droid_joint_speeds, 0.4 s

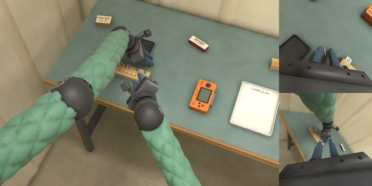R joints 37 27 -39 115 -153 58 -29, 839 -28 234, 77 50 -40, 61 -37 70, 22. L joints 90 -23 135 46 -83 -56 84, 1085 23 23, 29 -49 -82, -86 -51 0, 23. Torso joints 736. Camera 231 -315 1206, 49 23 -84, 39 -92 -3

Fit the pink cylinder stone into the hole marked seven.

[0.00, 0.00, 0.00, 0.00, 0.00, 0.00, 0.00, 0.80, -0.04, 0.00, -0.05, -0.03, 0.03, 0.00, 0.01, 0.79, 0.001]
